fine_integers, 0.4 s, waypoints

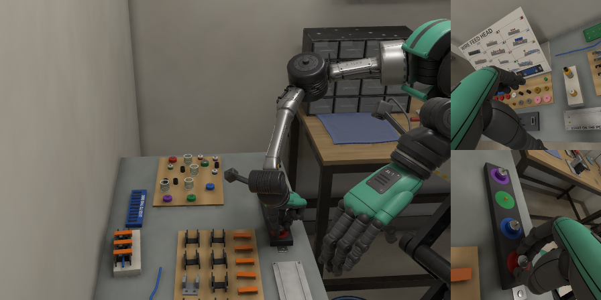R 424 -241 33, -2 -2 -100, -85 -52 3, 16, tips 15 30 124, 24 62 125, 5 61 125, -10 40 59, -21 39 53. L 565 192 321, 0 0 -100, -100 0 0, 96, tips 15 12 123, 21 -106 124, 4 -106 125, -13 -107 122, -28 -104 102. Base. Camera 1029 693 827, -39 -79 -47, -90 44 0
42362,-24059,3291,27127,-15204,-116,1587,1488,3023,12396,2358,6156,12508,526,6063,12480,-963,3984,5874,-2117,3944,5333,56464,19207,32120,22189,-22198,11,9600,1511,1200,12309,2107,-10566,12423,401,-10620,12530,-1250,-10690,12154,-2810,-10439,10221,0,0,0

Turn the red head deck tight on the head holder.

42338,-24135,3198,20686,-23394,-309,75,1885,6121,10996,2093,4574,11920,529,4686,11815,-962,4156,5593,-2109,4033,5209,56439,19153,32143,22189,-22201,6,9600,1511,1200,12309,2107,-10567,12423,401,-10620,12530,-1250,-10690,12154,-2810,-10439,10221,7,-11,-1
